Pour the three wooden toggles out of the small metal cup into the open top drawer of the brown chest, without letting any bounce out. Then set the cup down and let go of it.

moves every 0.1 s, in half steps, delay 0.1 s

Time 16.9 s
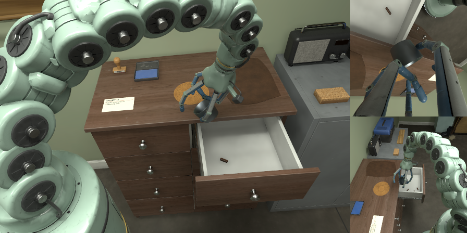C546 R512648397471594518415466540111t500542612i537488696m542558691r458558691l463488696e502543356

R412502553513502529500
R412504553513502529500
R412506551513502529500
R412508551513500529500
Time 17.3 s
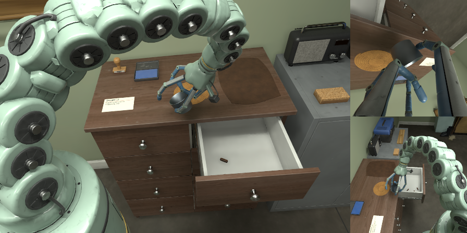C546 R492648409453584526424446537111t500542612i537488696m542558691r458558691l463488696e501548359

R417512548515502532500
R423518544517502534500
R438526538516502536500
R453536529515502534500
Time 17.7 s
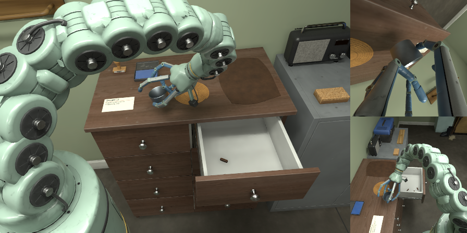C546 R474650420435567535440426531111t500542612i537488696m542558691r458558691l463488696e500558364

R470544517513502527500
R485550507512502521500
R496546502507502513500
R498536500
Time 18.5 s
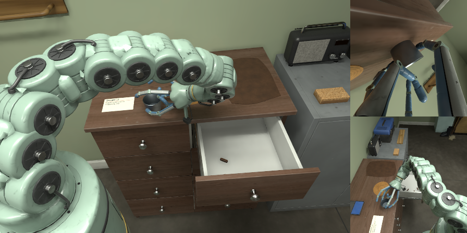C546 R467662423424550541456413524111t500542612i537488696m542558691r458558691l463488696e501584369

Rt500500498i513496501l487496501
Ri514495501l486495501
Ri514495501l486495501
Rt500499498i505498498l495498498
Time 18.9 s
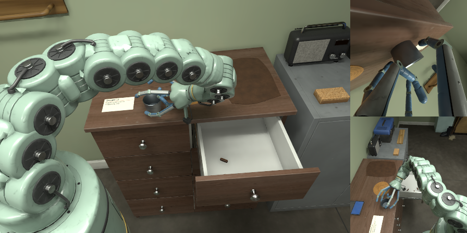C546 R468662423424550541456413524111t500542610i549484697m542558691r458558691l452484697e501584369

Ri505498498l495498498
Ri505498497l495498497
Rt500500499i505498497l495498497
Ri505498497l495498497
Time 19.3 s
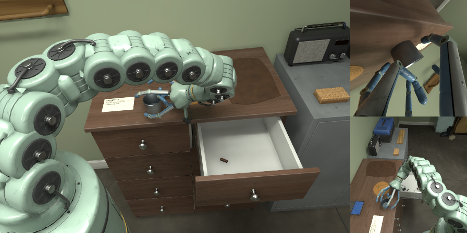C546 R467662423424550541456413524111t500541609i555482695m542558691r458558691l445482695e501584369

Ri502499498l498499498
hold
Ri499500499l501500499
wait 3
R500500502
Rt500500501
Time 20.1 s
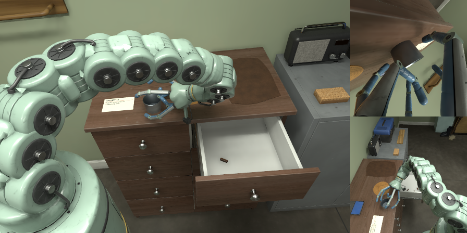C546 R467662423424550541456413524111t500541608i557481691m542558691r458558691l443481691e501584369

hold
hold
R511490495
R521478490t500501500
R538458480e528470477
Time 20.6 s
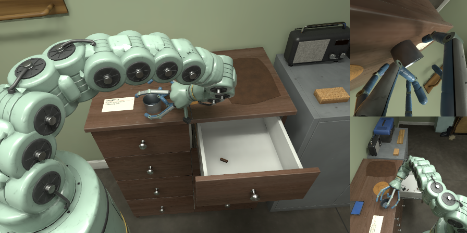C546 R468661423424550541456413524111t500541609i557481691m542558691r458558691l443481691e501583369

R551442471e544456466
R562430466t500500501e548450461
R560432468e544456462
R543452474502498502500t500500501e535472467
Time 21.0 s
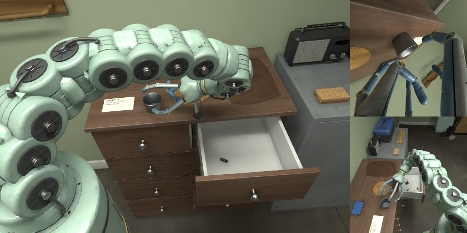C546 R478650418424551541456414524112t500542609i557481691m542558691r458558691l443481691e509574362

R528470485e528486481
R513484495t500501500
Rt500501500
Rt500501501
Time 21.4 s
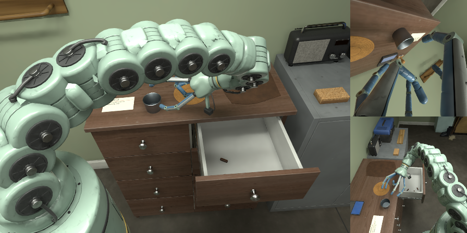C546 R485642414424550541456413523112t500542610i557481691m542558691r458558691l443481691e514570358

hold
R500500500
hold
Rt500501501
hold
Rt500501501
Rt500501501
Rt500501501
Rt500501501
Rt500501501
Rt500501502
hold
Rt500499499
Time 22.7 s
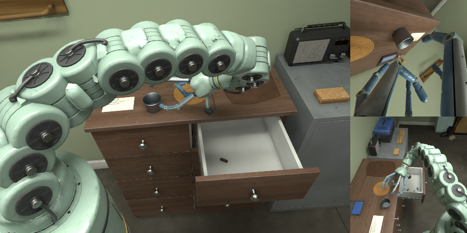C546 R485642414424550541456413523114t500546615i557481691m542558691r458558691l443481691e514570358

Rt500497501
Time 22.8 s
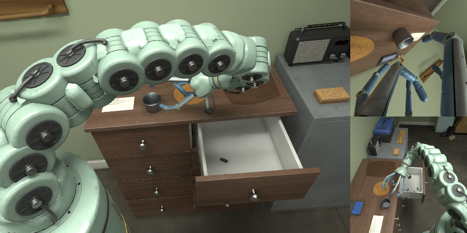C546 R485642414424550541456413523114t500546615i557481691m542558691r458558691l443481691e514570358

hold
Rt500498500
hold
hold
Rt500499498
hold
Rt500499498
Rt500500498
Rt500500498
Rt500500498
Rt500499498
hold
Rt500499498
hold
hold
hold
hold
hold
hold
hold
hold
hold
Rt500501501
hold
hold
hold
hold
hold
Rt500500501
hold
Rt500501501
hold
hold
Rt500501501
hold
hold
hold
Rt500500501
Rt500501501
hold
Rt500501501
hold
Rt500501501
Rt500501501
Rt500501502
hold
Rt500499499
Rt500498501
Rt500497501
Rt500498500
hold
Rt500499498
hold
Rt500499498
Rt500500498
Rt500500498
Rt500500498
Rt500499498
hold
Rt500499498
hold
hold
hold
hold
hold
hold
hold
hold
hold
hold
Rt500501501
hold
hold
hold
hold
hold
Rt500500501
hold
Rt500501501
hold
hold
Rt500501501
hold
hold
hold
Rt500500501
Rt500501501
Rt500501501
Rt500501501
hold
Rt500501501
Rt500501501
Rt500501502
hold
Rt500499499
Rt500498501
Rt500497501
Rt500498500
hold
Rt500499498
hold
Rt500499498
Rt500500498
Rt500500498
Rt500500498
Rt500499498
hold
Rt500499498
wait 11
Rt500501501
hold
hold
hold
hold
hold
Rt500501501
hold
hold
hold
Rt500500501
hold
Rt500501501
hold
hold
Rt500501501
hold
Rt500501501
Rt500501501
hold
Rt500500501
Rt500501502
hold
Rt500499499
Rt500497501
Rt500497501
Rt500498500
done
